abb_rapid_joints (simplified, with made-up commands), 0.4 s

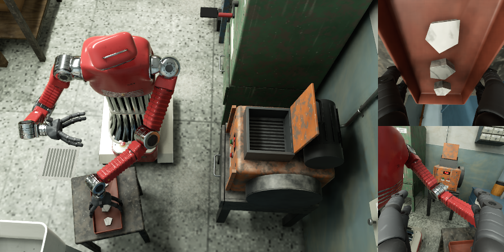R joints 23 32 17 133 -57 84 -141, 383 -162 829, -3 100 -7, 99 4 16, 126, tips 18 -74 147, 18 74 147, -18 74 147, -18 -74 147. L joints 68 -15 -50 50 13 -84 -32, 672 -93 478, 30 6 -95, -18 98 0, 126, tips 18 78 143, 18 -75 144, -18 -74 145, -18 77 144. Torso joints 154. Camera 1103 292 2332, -44 2 -90, 2 100 1
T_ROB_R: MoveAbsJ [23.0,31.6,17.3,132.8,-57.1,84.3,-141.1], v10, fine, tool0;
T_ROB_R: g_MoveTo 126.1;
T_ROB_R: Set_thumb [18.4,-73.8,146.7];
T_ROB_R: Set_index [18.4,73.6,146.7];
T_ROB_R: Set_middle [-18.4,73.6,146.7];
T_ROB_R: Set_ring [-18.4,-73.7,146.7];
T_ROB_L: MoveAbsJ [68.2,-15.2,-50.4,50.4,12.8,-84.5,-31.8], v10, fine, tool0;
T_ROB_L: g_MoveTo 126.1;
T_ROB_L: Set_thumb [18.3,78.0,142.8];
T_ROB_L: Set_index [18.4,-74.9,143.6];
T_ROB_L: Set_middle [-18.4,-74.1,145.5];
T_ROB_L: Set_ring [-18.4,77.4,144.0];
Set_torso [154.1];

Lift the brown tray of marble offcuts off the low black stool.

T_ROB_R: MoveAbsJ [23.0,31.6,17.4,132.8,-57.1,84.3,-141.1], v10, fine, tool0;
T_ROB_L: MoveAbsJ [69.0,-14.2,-49.6,56.2,13.3,-89.8,-31.7], v100, fine, tool0;
T_ROB_L: g_MoveTo 121.7;
T_ROB_L: Set_thumb [18.4,55.6,149.6];
T_ROB_L: Set_index [18.4,-41.2,150.8];
T_ROB_L: Set_middle [-18.4,-33.5,151.7];
T_ROB_L: Set_ring [-18.4,34.4,151.7];
